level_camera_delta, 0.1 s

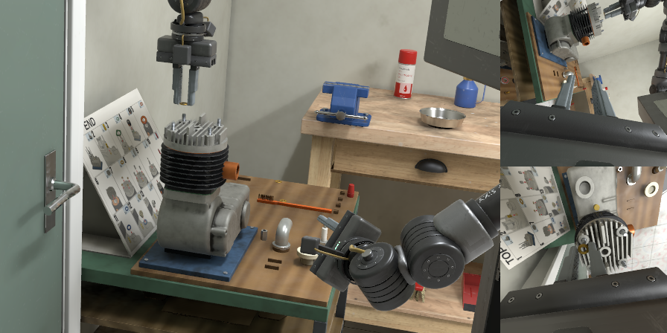R -102 397 1646, 0 100 0, 98 0 -21, 18. L 152 511 1263, -35 9 93, 47 -84 26, 30. Base. Camera 1542, 2 31 95, 100 -8 0

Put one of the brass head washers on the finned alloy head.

R501510500500500500495 L500500500 B500500500
